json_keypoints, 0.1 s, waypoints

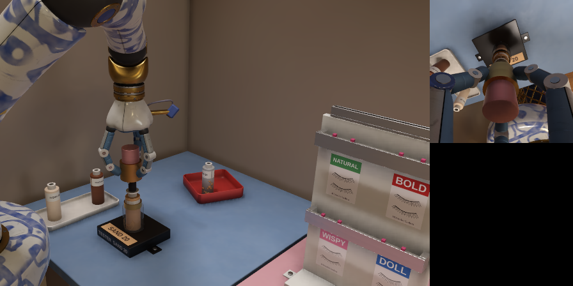R 386 -100 167, 0 0 -100, -94 -33 0, 37, tips 0 -27 145, 22 13 145, -24 14 145. Base. Camera -290 -610 543, 85 40 -35, 44 -90 4
{"arm": {"points": [386.3, -100.3, 287.2, 413.2, -90.6, 167.2, 359.1, -109.6, 167.2], "thumb": [0.0, -26.9, 145.1], "index": [22.2, 13.2, 145.2], "middle": [-23.6, 13.9, 145.3]}, "base": [0.0, 0.0, 0.000]}

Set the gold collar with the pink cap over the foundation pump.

{"arm": {"points": [385.8, -100.3, 254.7, 406.4, -93.8, 134.8, 365.8, -107.6, 134.7], "thumb": [0.0, 0.0, 131.5], "index": [-11.8, -6.7, 121.8], "middle": [10.5, -8.0, 121.3]}, "base": [0.4, 0.1, 0.001]}
